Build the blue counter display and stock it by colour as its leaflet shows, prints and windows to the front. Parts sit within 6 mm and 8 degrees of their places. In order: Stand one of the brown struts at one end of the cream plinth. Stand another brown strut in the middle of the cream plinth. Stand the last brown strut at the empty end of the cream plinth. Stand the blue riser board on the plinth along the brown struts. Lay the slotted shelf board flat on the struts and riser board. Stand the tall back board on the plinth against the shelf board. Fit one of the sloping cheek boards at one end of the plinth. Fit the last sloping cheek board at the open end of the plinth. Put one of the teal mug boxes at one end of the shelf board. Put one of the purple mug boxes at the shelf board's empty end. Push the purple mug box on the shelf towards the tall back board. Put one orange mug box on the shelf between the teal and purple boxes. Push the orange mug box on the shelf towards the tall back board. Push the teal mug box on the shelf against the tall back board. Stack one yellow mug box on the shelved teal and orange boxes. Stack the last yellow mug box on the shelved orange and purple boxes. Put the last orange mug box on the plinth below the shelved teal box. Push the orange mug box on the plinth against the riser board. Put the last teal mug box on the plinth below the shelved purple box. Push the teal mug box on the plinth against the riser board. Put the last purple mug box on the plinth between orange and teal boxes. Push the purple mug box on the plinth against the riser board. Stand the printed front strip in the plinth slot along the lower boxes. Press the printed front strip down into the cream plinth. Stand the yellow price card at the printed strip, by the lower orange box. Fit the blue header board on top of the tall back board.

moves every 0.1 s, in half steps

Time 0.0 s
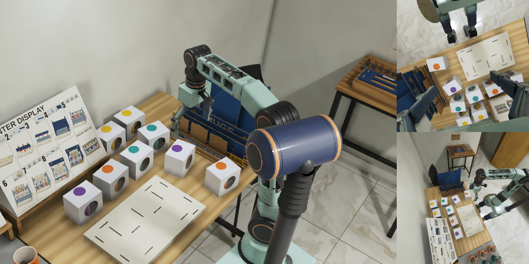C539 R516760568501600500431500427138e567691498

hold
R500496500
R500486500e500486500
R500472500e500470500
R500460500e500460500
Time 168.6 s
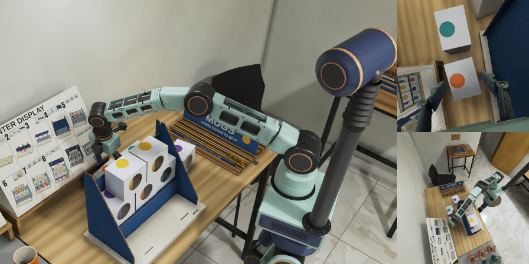C539 R445822578509599515585500448097e520721557

R500546500
R497536500
R500520500
R500506500
hold
R500500500500500500483
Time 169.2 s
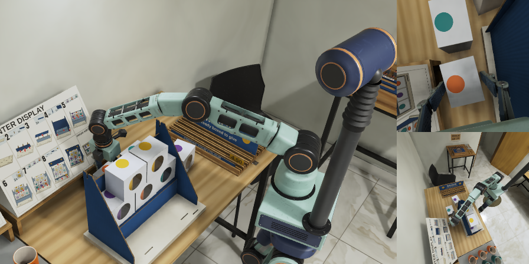C539 R445829578509599515586500448097e518726557

hold
hold
hold
R500500500
hold
hold
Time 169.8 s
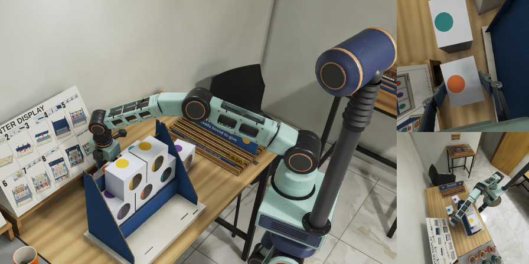C539 R445829578509599515586500448083e518726557

R500474500
R500444500
R504410501
R511388500500502500500
R516378498
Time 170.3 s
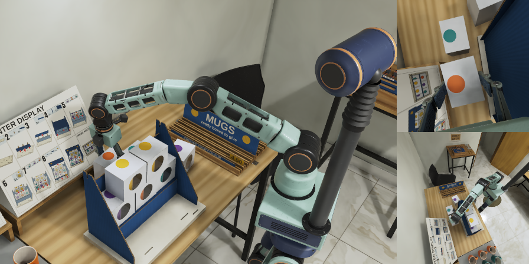C539 R446808578509599515585500448083e522714557

R518378498499504499500
R518378498
R518378498500504497500
R521378498500504497500
R523380497501504499500
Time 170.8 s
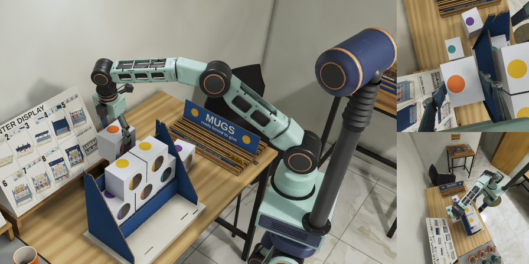C539 R451775578511598514583499445083e530699555

R525382497500504500500
R530384493499504499500
R542392483499504496500
R559406471497504494500
R579428457497502494500
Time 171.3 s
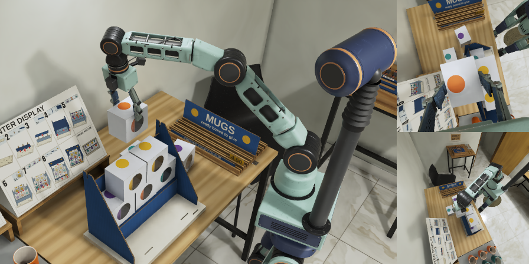C539 R463747573513598512581496442083e539686553

R594452447497502494500
R601474440497502492500
R603486438496500490500
R603498438494500492500
R603510438496500493500
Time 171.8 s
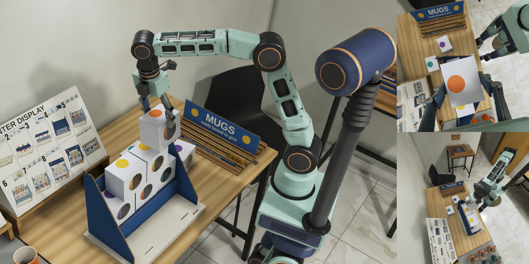C539 R492742557519598509580490441083e563667545

R593534446
R580560456
R561588473
R542606486501502501500
R525614494503502503500
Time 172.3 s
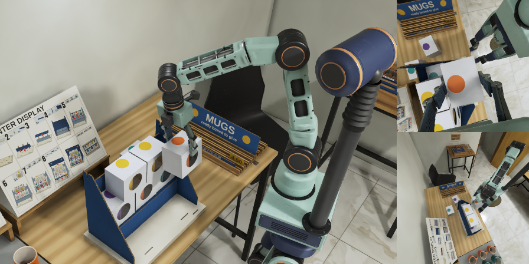C539 R509765548519598509580490441083e577661540

R517614500504500504500
R511618506506500506500
R509614506504500507500
R506608506503500506500
R504604507503500506500
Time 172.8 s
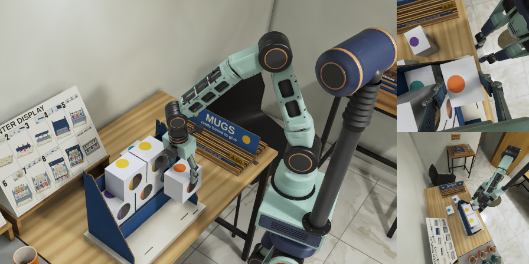C539 R512796550514598513580497441083e566665542

R501598507
R501590504503500503500
R500572503
R500556500
R501540501
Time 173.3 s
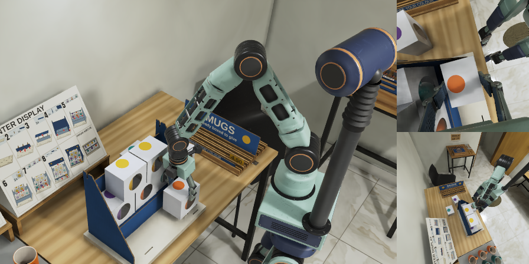C539 R512818551512598515580499441083e551674544

R500528500
R500514500
hold
hold
R500498500
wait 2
R501500499
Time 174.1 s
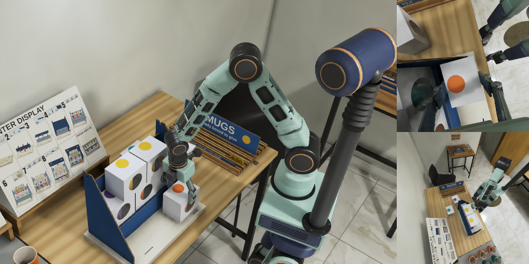C539 R512821551512598515580499441083e548676544

R504504501
R507508501
R504508501
R503506500
R500504500
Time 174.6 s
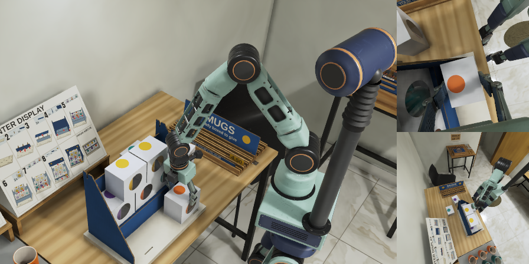C539 R514823551512598515581499441083e547677544

R500504500
R500506500
R500498500
hold
hold
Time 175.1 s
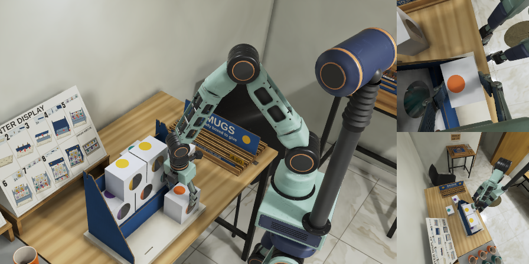C539 R514823551512598515581499441083e546677544

hold
hold
hold
R500500500500500500508
hold
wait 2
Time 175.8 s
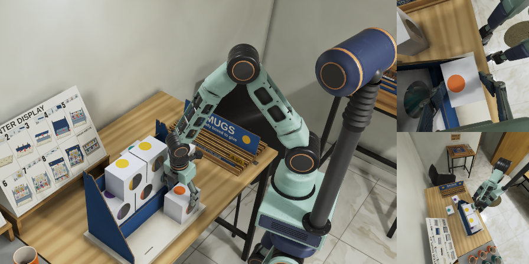C539 R514823551512598515580499441091e546677544

R500498500501500501500
R504488504507500510500
R510478507514500517500
R514472506517500522500
R511474506519500524493
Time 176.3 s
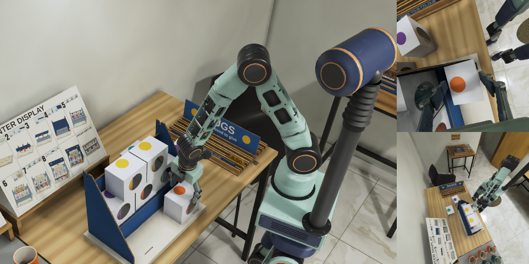C539 R516818553498597525579517441091e552672535

R503484506513500515500
R492494506506500506481
R486500511500500500500
R487500510
R489498509
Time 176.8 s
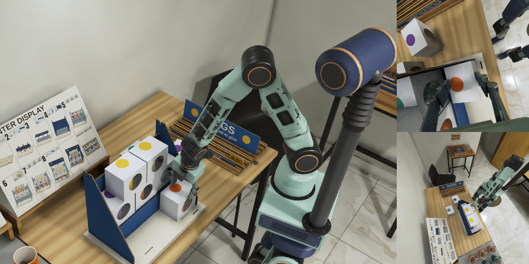C539 R513817554493596528579522442072e555670530

R492500506
R494500503
hold
hold
R511480491
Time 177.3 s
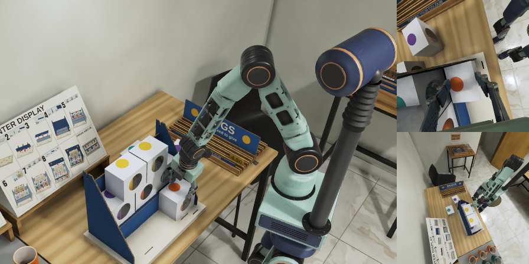C539 R513817555494596528579522442072e554671531

R527456484
R545430494499500501500
R554414517494502500525
R551412553492504500500
R539422583490504499500
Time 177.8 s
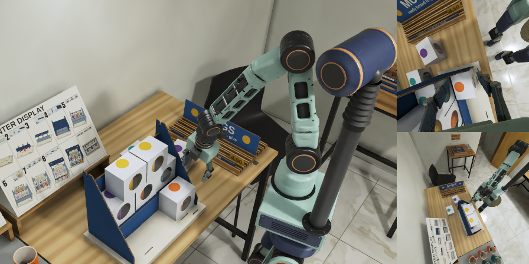C539 R525796561493597524577521440087e580659535

R504446599487502496500
R468464606486502494500
R436484602486500494500
R413496591487496496500
R403504581487496496500
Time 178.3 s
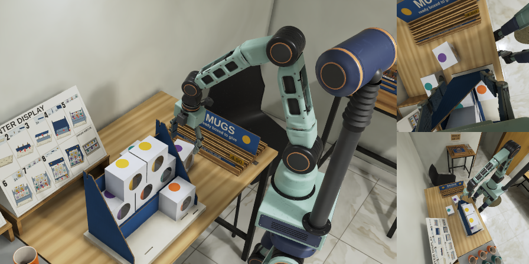C539 R510789587497599510578508438097e574662547

R399508580489496497500
R399508580489496497500
R400510576489496497500
R402526569490494499500
R401544560494496500500e418594554
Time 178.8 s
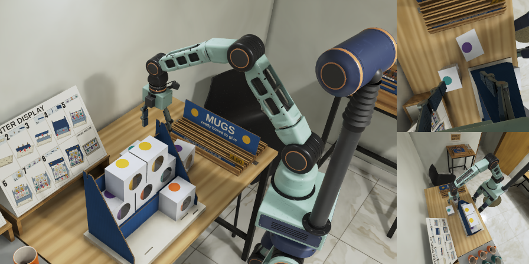C539 R483794607502600498581497442097e551681567

R411570533500498503500e427588532
R421588506504498504500e435582515
R443590492
R466582486
R483560489504500504500
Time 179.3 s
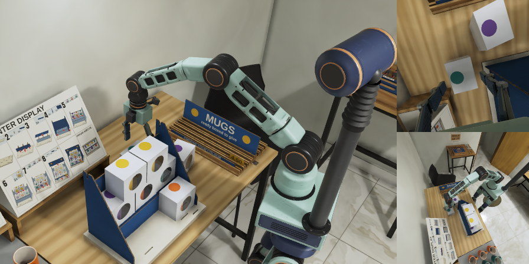C539 R467816608501600499582499443097e535703572

R494538494
R500516500
R500506500
R500502500
hold
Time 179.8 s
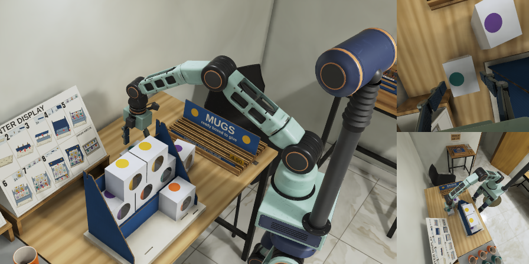C539 R467820608500600500582500443097e533705572

hold
hold
R499518501
R499536504
R499542504
R499534501
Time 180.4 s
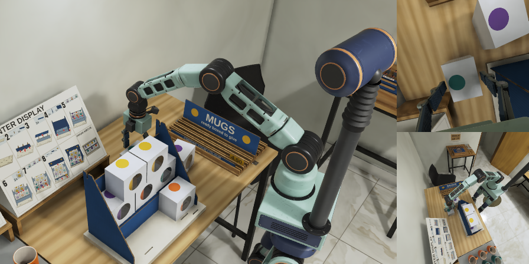C539 R467826608500600500582500443097e532708573

R500520500
R500506500500498500500
hold
R500500500500500500484
hold
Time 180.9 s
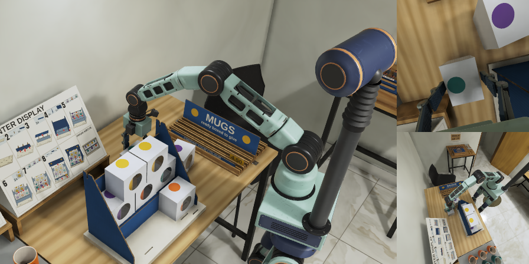C539 R467829608500600500582500443096e531710574

hold
hold
hold
hold
R500474500500500500497
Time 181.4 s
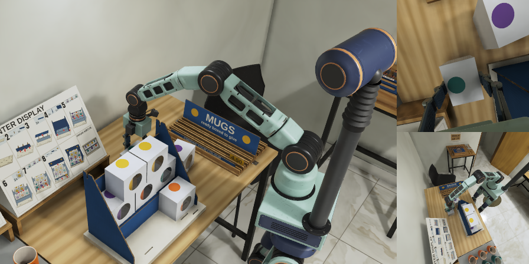C539 R467828608500600500582500443083e531710574

R500446497
R496414487
R493392473
R488382463
R488386460501500499500
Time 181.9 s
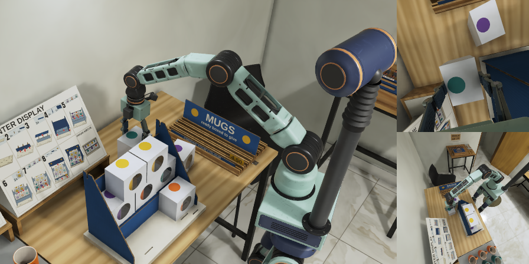C539 R465802602500600500582500443083e536697568

R488388458
R490388456
R491388455
R491390455500500500500
R493390453
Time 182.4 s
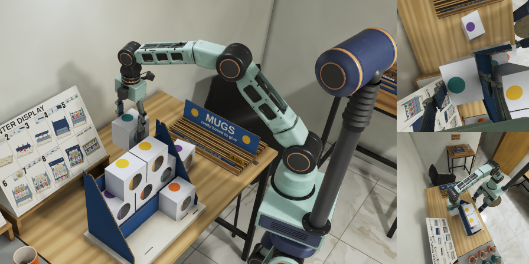C539 R462772590500600501582501443083e542686559

R494390449
R500396446
R507402439
R522418423500500497500
R536436409499500496500
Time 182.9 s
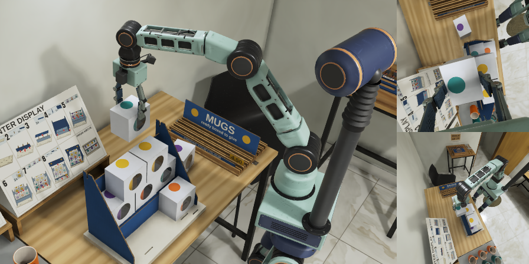C539 R464748575501600501582500442083e548677551

R547458401496502496500e546456453
R556474398494502494500
R563488396496500493500
R564496398496500493500
R563504399494500494500
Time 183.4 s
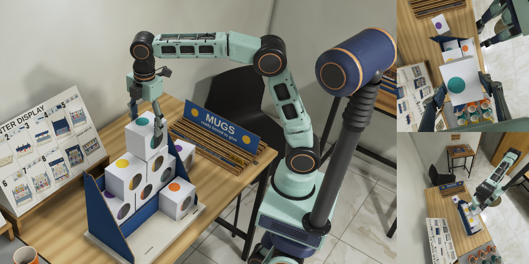C539 R481742544506600498581494442083e563666539

R557516402496500496500
R546540405
R533564412
R515586428
R501598442500502500500
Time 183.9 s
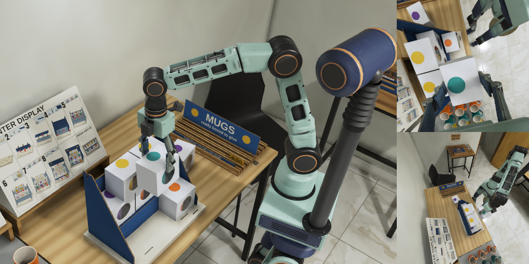C539 R490759521507600497581493442083e570663533

R493606451501502501500
R486608458503500503500
R481610465501500504500
R477610472501500504500
R477612475501500504500
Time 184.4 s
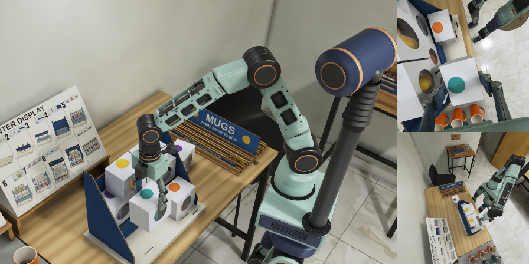C539 R486790511504600500581497441083e556670529

R476610479501500504500
R477604483503502503500
R480596489503502503500
R487578493
R494558497
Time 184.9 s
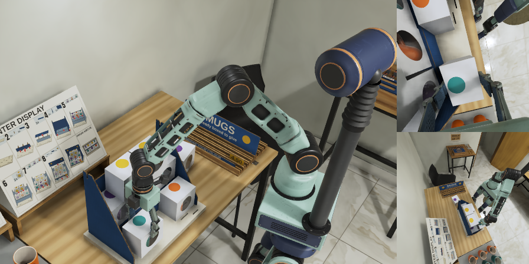C539 R481816507502600501580499440083e540683524

R497538500
R500526500
R500514500
hold
R499500501
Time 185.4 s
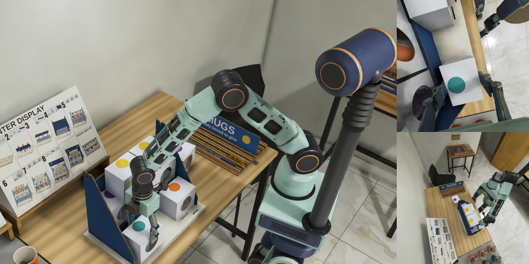C539 R481821507502600501580499441083e536686523

hold
R501498501
hold
R500498500
R496500499
R493504496
